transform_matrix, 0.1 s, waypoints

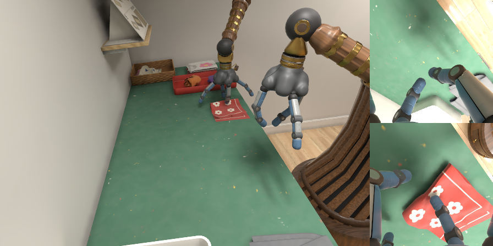R 625 -253 30, 0 0 -100, -3 100 0, 53, tips 0 -62 179, 139 0 161, 0 10 179, -138 0 161. L 591 294 219, 18 0 -98, -98 -3 -18, 16, tips 0 6 176, 139 0 161, 0 -30 179, -140 0 160. Base. Camera 867 926 644, 0 -85 -52, -99 7 -10
right matrix: -1.000 -0.028 0.002 0.625 -0.028 1.000 0.001 -0.253 -0.002 0.001 -1.000 0.030; gripper: 0.053; thumb: 0.000 -0.062 0.179; index: 0.139 0.000 0.161; middle: 0.000 0.010 0.179; ring: -0.138 0.000 0.161
left matrix: 0.028 -0.983 0.179 0.591 -1.000 -0.028 0.003 0.294 0.002 -0.179 -0.984 0.219; gripper: 0.016; thumb: 0.000 0.006 0.176; index: 0.139 0.000 0.161; middle: 0.000 -0.030 0.179; ring: -0.140 0.000 0.160
base: 0.000 0.000 0.000

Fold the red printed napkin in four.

right matrix: -1.000 -0.029 -0.002 0.625 -0.029 1.000 -0.007 -0.250 0.002 -0.007 -1.000 0.042; gripper: 0.052; thumb: 0.000 -0.063 0.179; index: 0.141 0.000 0.160; ring: -0.140 0.000 0.160
left matrix: 0.028 -0.983 0.179 0.591 -1.000 -0.028 0.002 0.294 0.003 -0.179 -0.984 0.219; index: 0.140 0.000 0.160
base: 0.000 -0.001 0.000
